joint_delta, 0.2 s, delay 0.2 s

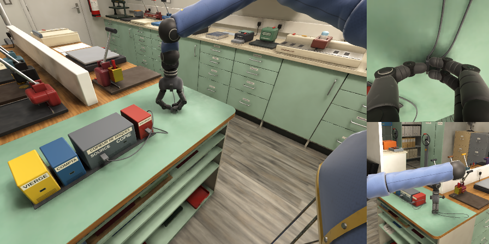R joints 109 49 -126 104 -67 6 -71, 742 -379 17, 0 0 -100, -83 -55 0, 3, tips 0 -14 158, 15 11 160, -15 12 158. Torso joints 651. Camera 340 271 512, 36 -71 -61, -89 -46 1

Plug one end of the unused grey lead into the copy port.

R501501512520493495560497t500504498i500496498m500498500
